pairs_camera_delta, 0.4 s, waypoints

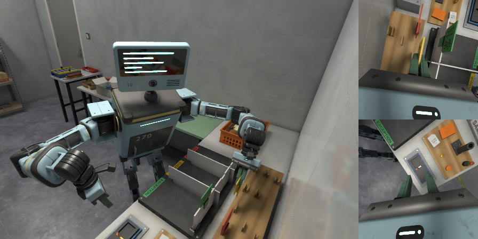R -257 285 697, 24 74 63, 57 41 -71, 34. L 259 271 851, -30 95 5, -82 -29 49, 3. Base. Camera 885, 4 -88 -48

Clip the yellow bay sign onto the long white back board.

R: position x=+0 y=+0 z=+0 | L: position x=-27 y=-57 z=+121 rotation rx=+0.3 ry=+0.1 rz=+0.4 grip=-3 | base forward=+0 left=+0 turn_left=+0.0
